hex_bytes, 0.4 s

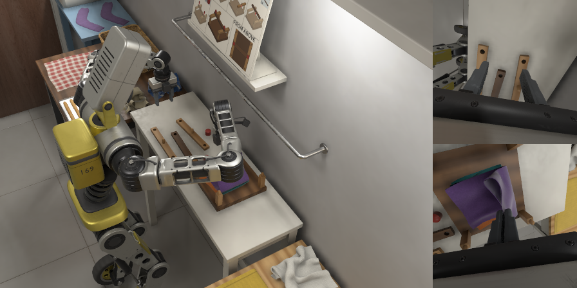R 64 1328 1270, 14 96 -26, 46 -30 -84, 2. L -206 1342 1626, -1 100 -1, 88 1 48, 55. Base. Camera 1485, 1 70 71, 100 -1 0

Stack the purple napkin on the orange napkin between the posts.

7FE68184053F80380BFF18008008008008008007F4800800800
